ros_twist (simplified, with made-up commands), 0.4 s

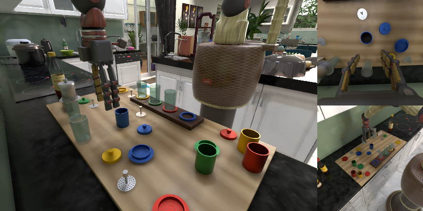R 770 -32 143, -1 0 -100, -3 100 0, 70. Camera 952 423 341, -61 -66 -43, -74 67 1

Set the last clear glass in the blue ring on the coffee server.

twist: {linear: {x: 0.176, y: -0.029, z: -0.018}, angular: {x: 0.00, y: 0.00, z: 0.00}}
gripper: {position: 0.070}
